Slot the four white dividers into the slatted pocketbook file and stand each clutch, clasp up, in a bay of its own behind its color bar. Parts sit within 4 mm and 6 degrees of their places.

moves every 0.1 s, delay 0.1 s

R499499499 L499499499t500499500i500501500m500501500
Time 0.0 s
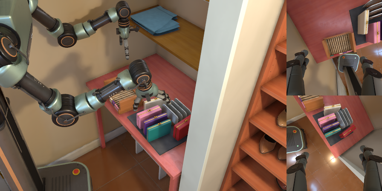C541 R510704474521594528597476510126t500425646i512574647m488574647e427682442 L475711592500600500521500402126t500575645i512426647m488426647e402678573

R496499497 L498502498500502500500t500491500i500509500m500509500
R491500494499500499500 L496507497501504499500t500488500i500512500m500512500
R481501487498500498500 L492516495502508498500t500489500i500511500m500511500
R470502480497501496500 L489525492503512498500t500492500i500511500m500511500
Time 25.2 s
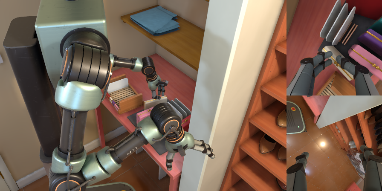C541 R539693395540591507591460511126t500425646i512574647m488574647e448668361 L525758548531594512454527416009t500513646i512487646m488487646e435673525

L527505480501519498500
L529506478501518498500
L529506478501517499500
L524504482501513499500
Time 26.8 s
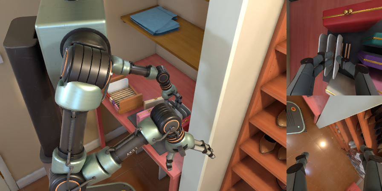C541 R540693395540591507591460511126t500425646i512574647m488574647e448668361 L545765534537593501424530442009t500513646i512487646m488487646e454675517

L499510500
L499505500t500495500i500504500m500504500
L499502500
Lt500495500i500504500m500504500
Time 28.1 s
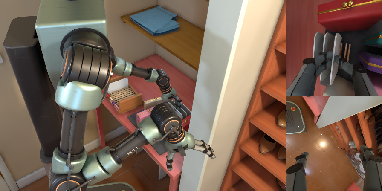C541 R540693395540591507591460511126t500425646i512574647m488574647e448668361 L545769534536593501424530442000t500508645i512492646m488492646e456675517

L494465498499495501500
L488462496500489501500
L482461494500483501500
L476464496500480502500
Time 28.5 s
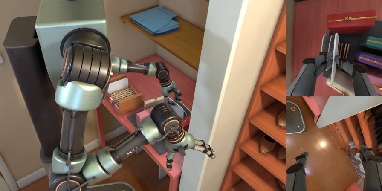C541 R540693395540591507591460511126t500425646i512574647m488574647e448668361 L543756533536593503429529436000t500508645i512492646m488492646e448675516

L475468500499480502500
L471472506499480501500
L467477512499480501500
L463482518499480502500
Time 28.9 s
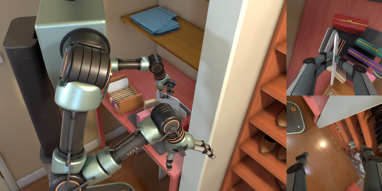C541 R540693395540591507591460511126t500425646i512574647m488574647e448668361 L532742533532594512449527418000t500508645i512492646m488492646e436675513

L460487523499480502500
L457491528499480502500
L456495531499480501500
L456499534499480501500
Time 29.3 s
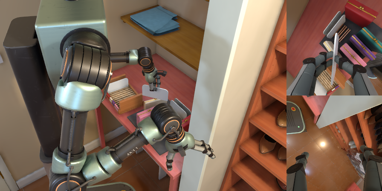C541 R540693395540591507591460511126t500425646i512574647m488574647e448668361 L515736542525595518475525406000t500508645i512492646m488492646e422670522

L456504536498480501500
L458508538498480501500
L459513540498480501500
L463518539499480501500
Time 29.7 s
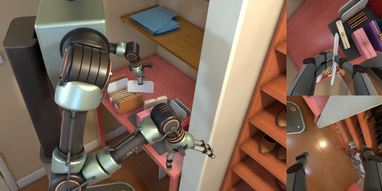C541 R540693395540591507591459511126t500425646i512574647m488574647e448668361 L496738556518596522502522403000t500508645i512492646m488492646e410658541

L465523539499480501500
L466527539499479501500
L467529537498480500500
L471528533499482500500
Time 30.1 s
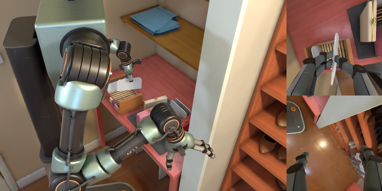C541 R540693395540591507591460511126t500425646i512574647m488574647e448668361 L481747572510597524530520407000t500508645i512492646m488492646e408649552

L475526529499484500500
L484520518499489500500
L491516510500494500500
L497509503
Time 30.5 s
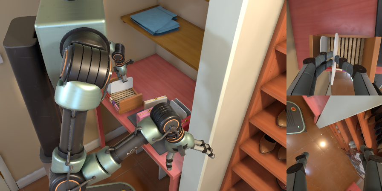C541 R539693395540591507591460511126t500425646i512574647m488574647e448668361 L470758584504597523550518415000t500508645i512492646m488492646e410650553

L499505499
hold
L500500499
hold
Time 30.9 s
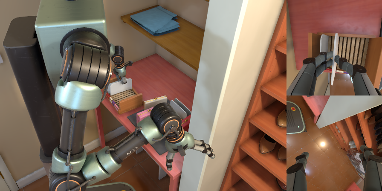C541 R540693395540591507591460511126t500425646i512574647m488574647e448668361 L469762584504597524551518416000t500508645i512492646m488492646e411652551

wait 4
L500499499
hold
L500499499
hold
hold
L500501499498500499500
L500503498
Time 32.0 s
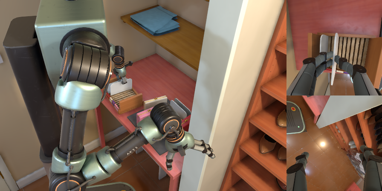C541 R540693395540591507591460511126t500425646i512574647m488574647e448668361 L470762584504597524551518416000t500508645i512492646m488492646e411652551

L500504499499499498500
L499505498500500497500
L498507498501500497500
L496508498502500497500
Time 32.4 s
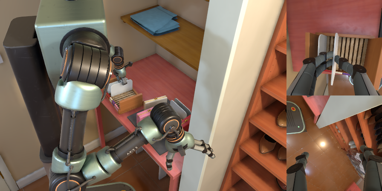C541 R540693395540591507591460511126t500425646i512574647m488574647e448668361 L470764584507597522552515416000t500508645i512492646m488492646e411653550

L498509499
L498510499
L500508499
L500505500
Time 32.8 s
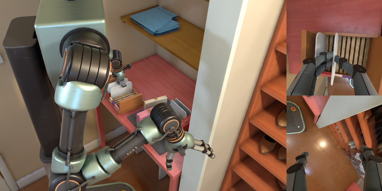C541 R539693395540591507591459511126t500425646i512574647m488574647e448668361 L469768583509597524552515416000t500508645i512492646m488492646e412655547

hold
hold
hold
L499499499t500492496i500506497m500507497
L500500499t500501500i500501500m500501500
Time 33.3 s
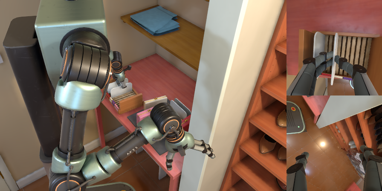C541 R540693395540591507591460511126t500425646i512574647m488574647e448668361 L469769584509597524552516416000t500508645i512492646m488492646e413657546

Lt500501500i500498500m500498500
L500498500t500502500i500497500m500497500
L499492500t500502500i500497500m500497500
L500485500
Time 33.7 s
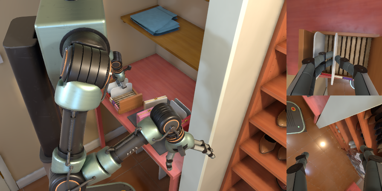C541 R540693395540591507591460511126t500425646i512574647m488574647e448668361 L469769583509597524552516416004t500511645i512490646m488490646e412657546

L503477498500502500500t500502500
L508473496501505500500t500502500
L517472491501511500500i500499500m500499500
L526474487501516500500
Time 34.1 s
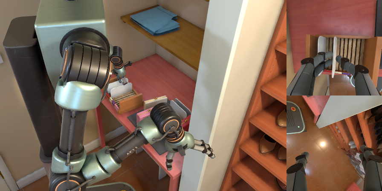C541 R539693395540591507591459511126t500425646i512574647m488574647e448668361 L471760582510596524548516414008t500513645i512488646m488488646e409651551

L533476484502519500500
L535478481502519500500
L537481478502520500500
L537485475502520500500
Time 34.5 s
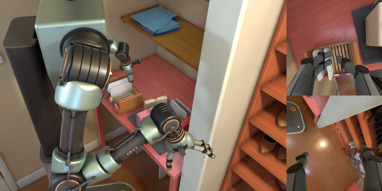C541 R540693395540591507591460511126t500425646i512574647m488574647e448668361 L485750576516596523524519405009t500513645i512488646m488487646e410650553

L538490473502520500500
L538494472502520500500
L540497471502520500500
L540501471502520500500
